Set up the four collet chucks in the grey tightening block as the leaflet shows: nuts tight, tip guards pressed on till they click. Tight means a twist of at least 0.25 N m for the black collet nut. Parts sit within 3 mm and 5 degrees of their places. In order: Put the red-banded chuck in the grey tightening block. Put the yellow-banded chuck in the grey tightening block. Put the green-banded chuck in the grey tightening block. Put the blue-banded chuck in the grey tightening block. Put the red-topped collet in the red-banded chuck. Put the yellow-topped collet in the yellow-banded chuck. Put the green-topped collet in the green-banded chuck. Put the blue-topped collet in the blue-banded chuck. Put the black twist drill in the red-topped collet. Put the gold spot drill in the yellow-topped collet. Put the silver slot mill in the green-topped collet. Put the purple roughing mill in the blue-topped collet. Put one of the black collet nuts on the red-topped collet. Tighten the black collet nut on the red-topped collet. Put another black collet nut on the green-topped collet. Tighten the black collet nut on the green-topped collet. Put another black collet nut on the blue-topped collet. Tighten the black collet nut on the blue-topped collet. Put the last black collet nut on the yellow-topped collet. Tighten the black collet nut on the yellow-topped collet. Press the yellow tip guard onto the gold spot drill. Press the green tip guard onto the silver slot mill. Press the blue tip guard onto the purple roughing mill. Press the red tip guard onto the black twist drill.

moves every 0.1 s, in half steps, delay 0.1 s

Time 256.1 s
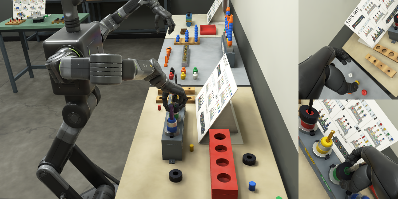C528 R516667551498600500598502520042t515518624i524575625m506574625r490543556l478542551e466590478 L513624691500600500411500546057t515489624i524417626m506417625r490460566l478460559e433618727

R502498498496616501500m500495499e572496589
R502498498496616501500t501514498i499494499
R501498496496618501500t502513498i499495499m500496499e560504591
R499498496496608501500t503511498i499497499m500497499
R500498498498568502500
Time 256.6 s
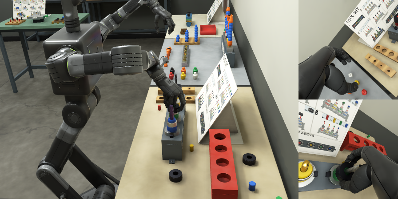C528 R516667551499600501572501430043t514516624i523574625m506574625r490543556l478542551e481591498 L513624691500600500411500546057t515489624i524417626m506417625r490460566l478460559e433618727

R500498498498530502500t503511499
Rt503514498i500495499m501496499
Rt503517497i500494499m501495498
hold
R502498498t501508500i499497500m500498500
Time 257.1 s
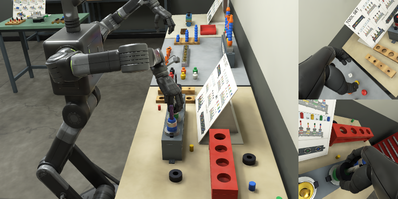C528 R516667551498600500556501417043t514517624i524575625m506574625r490543556l478542551e483592501 L513623691500600500411500546057t515489624i524417626m506417625r490460566l478460559e433618727

R502498498500498502500t500499500i499500500m499500500
R502498498500486502500t500499500i500501500m499501500
R502498498502466502500t500498500i500502500m500502500
R499498496502436500500t500498500i500503500m500503500e474488459
R497500496502408500500
